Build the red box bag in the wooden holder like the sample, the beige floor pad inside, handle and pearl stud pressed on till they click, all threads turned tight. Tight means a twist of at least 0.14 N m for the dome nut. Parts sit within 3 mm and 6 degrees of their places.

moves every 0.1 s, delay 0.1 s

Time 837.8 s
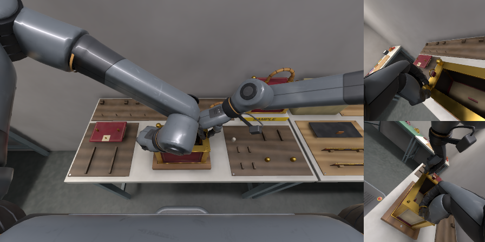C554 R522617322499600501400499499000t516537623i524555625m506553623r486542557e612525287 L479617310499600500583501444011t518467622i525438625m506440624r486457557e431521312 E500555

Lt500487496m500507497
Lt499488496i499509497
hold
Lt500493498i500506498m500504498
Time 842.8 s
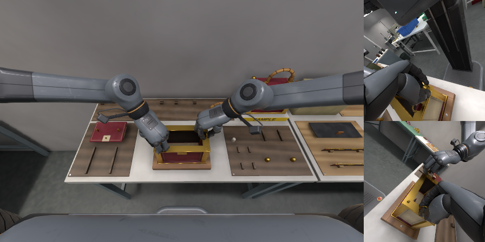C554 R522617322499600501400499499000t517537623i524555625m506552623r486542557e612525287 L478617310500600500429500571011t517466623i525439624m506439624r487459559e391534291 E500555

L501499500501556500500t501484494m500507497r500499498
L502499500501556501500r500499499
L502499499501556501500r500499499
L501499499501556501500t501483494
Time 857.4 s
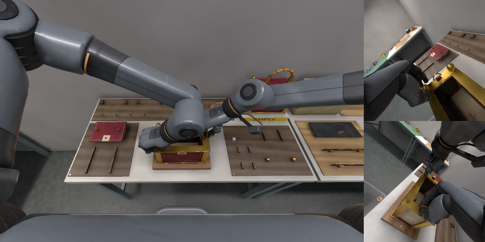C554 R522617322499600501400499500000t516537623i524555625m506552623r486542557e612525287 L478617310499600501600501498023t516472623i525431625m506435623r487458558e431526314 E500555

Li500501500r500501506
Lt500501500r500501505
hold
Lt500498500i500503500m500502500r500500502
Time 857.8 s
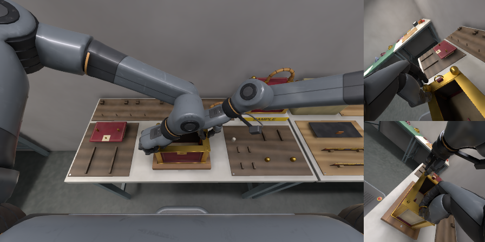C554 R522617322499600501400499500000t516537623i524555625m506552623r486542557e612525287 L478617310500600501600500508024t517473623i525432625m506433624r487460565e430528314 E500555

L501500501500501501500t500496500i500505500m500504500
L501500502i500505500m500504500
L501500501499501501500t500497500i499505500m500505500
L500500500499502500500t500497500i500505500m500505500
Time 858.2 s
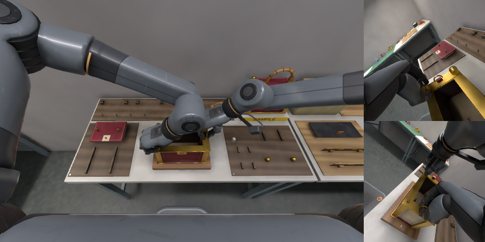C554 R522617322499600501400499500000t516537623i524555625m506552623r486542557e612525287 L479617311499600501600501507017t517470623i525437625m506437624r487460567e431528315 E500555

Lt500497500i500501499m500499500
L501500500500503500500t500495499i500505499m500503499
L501500499500511500500t502480493i499512496m500510496r500500498
L500500499500521500500t504468486i498519493m500517492r500500497
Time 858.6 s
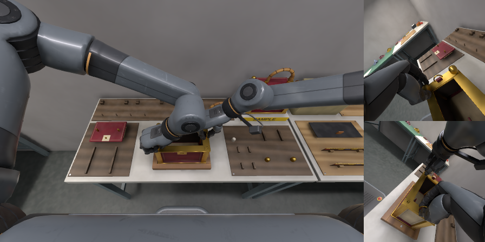C554 R522617322499600501400499500000t516537623i524555625m506552623r486542557e612525287 L479617311499600500600501502013t517468623i525438625m506439624r487460567e431528314 E500555

L500500499500532500500t503469485i498520492e504485497
L500500499500540500500t503471487m500514493r500500497
L499499499500538500500t500478491i499517494m500510495r500500497
Rt507536481i498473485m500480487 L499499499500530500500t499484495i499514496m500508497r500500497
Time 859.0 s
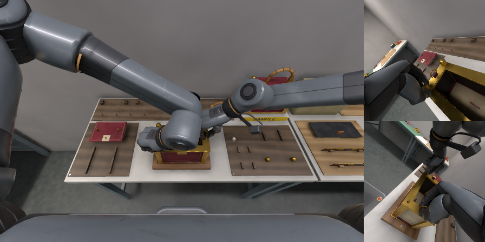C554 R522617322499600501400499500000t516537623i524555625m506552623r486542557e612525287 L478617310499600500589501454009t519466623i525438625m506441624r487460563e432522313 E500555

L499499500500517500500t498483494i499514495r500500497
L500499500500506500500i499515495
Lm500507497r500499497
Lt497484494i499513495m500505497
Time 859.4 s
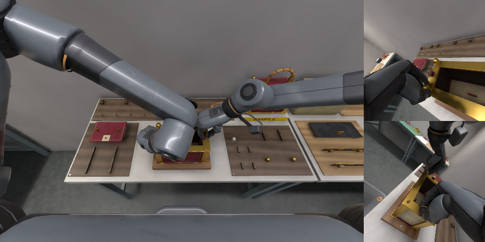C554 R522617322499600501400499500000t516537623i524555625m506552623r486542557e612525287 L478617310499600501577501436010t520466623i525438625m506442624r487460559e430519312 E500555

Lt497488496i499510497m500504498
L501500500t499496499i500503499m500501499r500501501
L501500501500499500500t500501500i500499500m500499500
Lt500501500
L501500501500497500500t500502500i500499500m500499500r500500501
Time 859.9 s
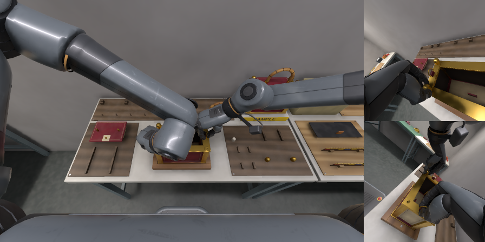C554 R522617322499600501400499500000t516537623i524555625m506552623r486542557e612525287 L478617310499600500578501437013t520468623i525436626m506441624r487460559e430519312 E500555

L501500501500489500500t500502500i500498500m500498500
L501501501500479500500t499506500i501494499m500493500r500500502
L500500502500467500500t498505500i500496499m500492500r500500504
L500500501500459500500t498503500i500498499m500494500r500500505
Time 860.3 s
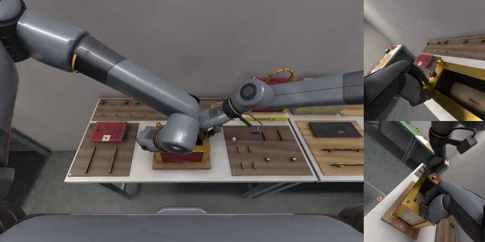C554 R522617322499600501400499500000t516537623i524555625m506552623r486542557e612525287 L479617310499600501590501456021t520472623i525432625m506436624r487460560e431521313 E500555

L500500501500462500500t498501500i500501500m500498500r500500505
L500500501500470500500
L500500500500483500500m500501500r500500502
hold
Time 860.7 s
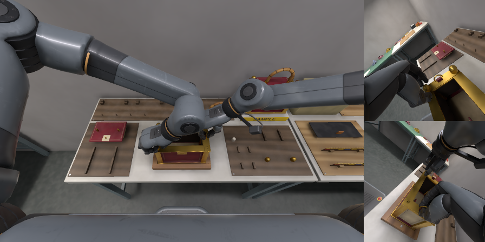C554 R522617322499600501400499500000t516537623i524555625m506552623r486542557e612525287 L479617310499600501600501506025t517474623i525432625m506432624r487460566e430527314 E500555

hold
L501501501t499498500i500504499m500502500
L501501502500501500500t499496500i499506499m500504500
L501500502500502500500i500505500m500504500
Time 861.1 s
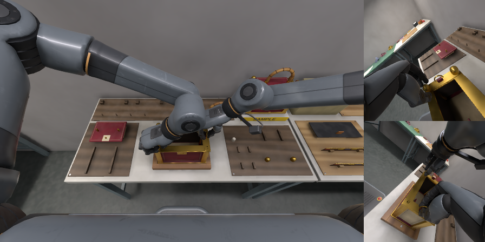C554 R522617322499600501400499500000t516537623i524555625m506552623r486542557e612525287 L479617310499600501600501507022t517473623i525434624m506434624r487460566e430528314 E500555

L500500501t500497500i500503500m500504500
L500500500500502500500t500497500i500498500m500504500
L500500499499503500500t500497500m500505500
L501500499499511500500t500496500m500499500
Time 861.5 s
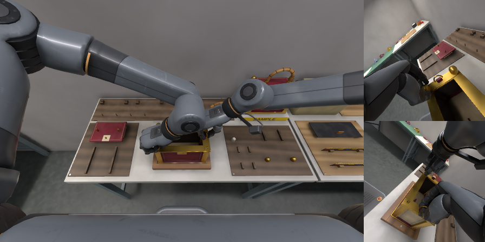C554 R522617322499600501400499500000t516537623i524555625m506552623r486542557e612525287 L479617311499600501600501504016t517469623i525436624m506438625r487460566e430528314 E500555

L500500499500520500500t501495499i500503500m500503499e503491499
L500500499500532500500t502485495i499509498m500508496r500500497
L499500499500541500500t502477491i499513496m500512494
L499500499500539500500t502475489i499514495m500512494r500500497
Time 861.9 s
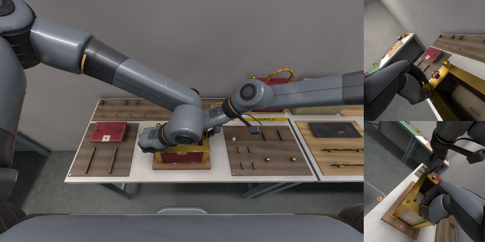C554 R522617322499600501400499500000t516537623i524555625m506552623r486542557e612525287 L479618310499600500595501468011t518466623i525437625m506440624r487460565e431525314 E500555

L499499500500530500500t500477490m500510495r500500497
L499499500500516500500t500477490r500500497
Lt499475489i499517494m500510496r500500497
L500499500500501500500t499473487i499519493m500511495r500500497
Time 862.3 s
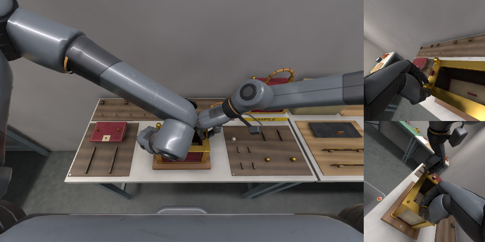C554 R522617322499600501400499500000t516537623i524555625m506552623r486542557e612525287 L478618310499600500577501437009t521464622i525436625m506443623r487460561e430520312 E500555

Lt498473487
Lt498480491i499514495m500508496
L500499501500499500500t499493498i500505499m500503499r500500501
Lt500501500i500499500m500499500
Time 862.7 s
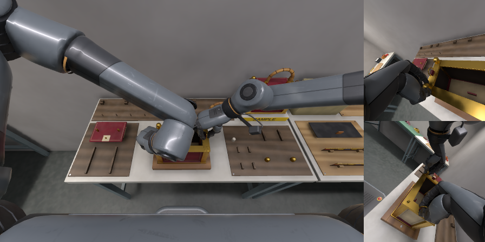C554 R522617322499600501400499500000t516537623i524555625m506552623r486542557e612525287 L478618310499600500577500436009t521464622i525436625m506443623r487460559e430520312 E500555

Lt500501500i500499500m500499500
Lt500501500i500498500m500498500
Lt500502500i500498500m500497500
L501498501t499505500i500496500m500493500r500500501
L500490500t497507500m500491500r500500504
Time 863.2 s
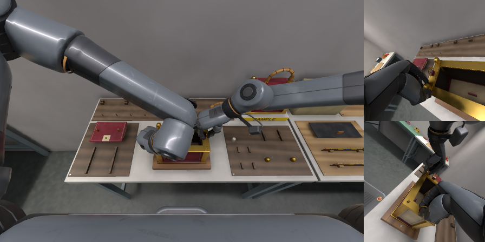C554 R522617322499600501400499500000t516537623i524555625m506552623r486542557e612525287 L478617310499600500578500437016t521468623i525432625m506439624r487460560e429520312 E500555

L500481501t497506501i500499500m500492501r500500505
L500476504500494500500t497503501i500502500m500497501r500500505
L500476508500486500500e496488493
L501484514500477500500
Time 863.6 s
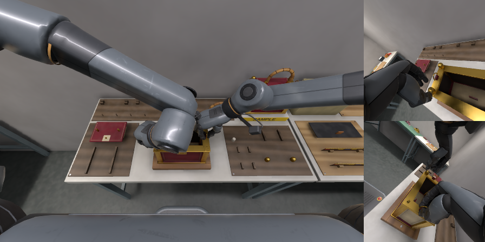C554 R522617322499600501400499500000t516537623i524555625m506552623r486542557e612525288 L478609311500600500581500442027t518474624i526431625m506431624r487460565e427516310 E500555

L500494518500471500500r500500501
L500500520500469500500
L500501521500468500500
L500500520500468500500
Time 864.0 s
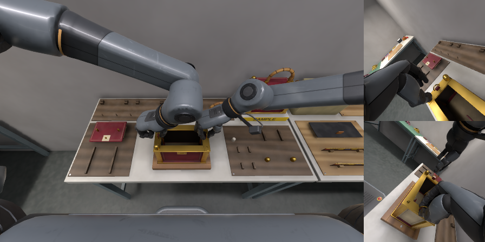C554 R522617322499600501400499500000t516537623i524555625m506552623r486542557e612525287 L478606318500600501598500481026t517474624i525432625m506432625r487460567e427517310 E500555

L500500519500468500500
L500500519500468500500
L500500519500468500500
L500500518500470500500
